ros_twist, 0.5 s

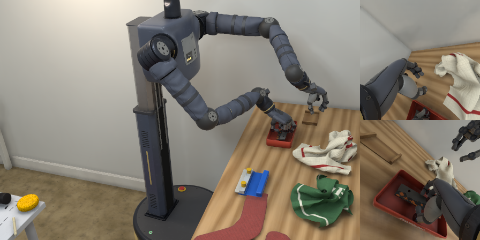R 521 100 17, 7 0 -100, 100 7 7, 20, tips 16 22 107, 17 70 108, 6 45 63, -10 43 56, -22 42 51. L 659 96 162, 5 5 -100, -70 -72 -7, 31, tips 15 -24 125, 24 -69 125, 6 -70 126, -10 -40 66, -21 -40 59. Camera 863 -1575 1025, -40 78 -48, 90 43 -7

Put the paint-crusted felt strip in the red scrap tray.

right_twist: {linear: {x: 0.001, y: 0.000, z: 0.005}, angular: {x: 0.00, y: 0.00, z: 0.00}}
right_gripper: {position: 0.027}
right_thumb: {thumb_x: -0.002, thumb_y: -0.011, thumb_z: 0.001}
right_index: {index_x: -0.002, index_y: 0.019, index_z: 0.002}
right_middle: {middle_x: 0.000, middle_y: 0.000, middle_z: 0.004}
right_ring: {ring_x: 0.000, ring_y: -0.003, ring_z: 0.002}
right_little: {little_x: -0.001, little_y: -0.002, little_z: 0.002}
left_twist: {linear: {x: 0.000, y: 0.000, z: 0.000}, angular: {x: 0.00, y: 0.00, z: 0.00}}
left_gripper: {position: 0.031}
left_thumb: {thumb_x: 0.000, thumb_y: 0.000, thumb_z: 0.000}
left_index: {index_x: 0.000, index_y: 0.000, index_z: 0.000}
left_middle: {middle_x: 0.000, middle_y: 0.000, middle_z: 0.000}
left_ring: {ring_x: 0.000, ring_y: 0.000, ring_z: 0.000}
left_little: {little_x: 0.000, little_y: 0.000, little_z: 0.000}
